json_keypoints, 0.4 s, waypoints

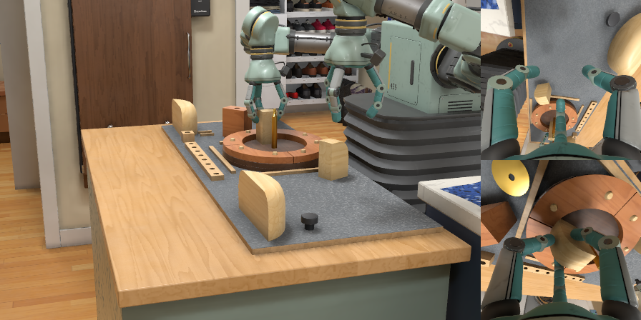R 454 -80 96, -1 13 -99, -1 99 13, 33, tips 0 -19 143, 26 11 146, -24 10 146. L 423 363 202, 0 0 -100, 76 65 0, 75, tips 0 46 147, 39 -23 146, -39 -23 146. Base. Camera 975 1565 479, -26 -93 -28, -96 27 0
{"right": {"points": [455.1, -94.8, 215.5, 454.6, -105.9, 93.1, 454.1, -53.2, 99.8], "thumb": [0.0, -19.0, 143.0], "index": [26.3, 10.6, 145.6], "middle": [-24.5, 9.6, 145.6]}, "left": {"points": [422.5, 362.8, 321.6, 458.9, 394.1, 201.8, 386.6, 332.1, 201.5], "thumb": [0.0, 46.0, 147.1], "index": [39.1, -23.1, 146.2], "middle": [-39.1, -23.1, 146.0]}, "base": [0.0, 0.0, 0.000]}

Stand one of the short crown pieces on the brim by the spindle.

{"right": {"points": [455.2, -94.6, 213.5, 454.5, -109.9, 90.6, 453.9, -49.2, 98.3], "thumb": [0.0, -23.6, 143.1], "index": [30.1, 13.4, 145.8], "middle": [-28.3, 12.3, 145.8]}, "left": {"points": [422.8, 362.6, 321.5, 459.1, 394.0, 201.7, 386.9, 332.1, 201.3], "thumb": [0.0, 45.8, 147.1], "index": [38.5, -22.6, 146.3], "middle": [-39.4, -23.3, 146.1]}, "base": [0.0, 0.1, 0.000]}
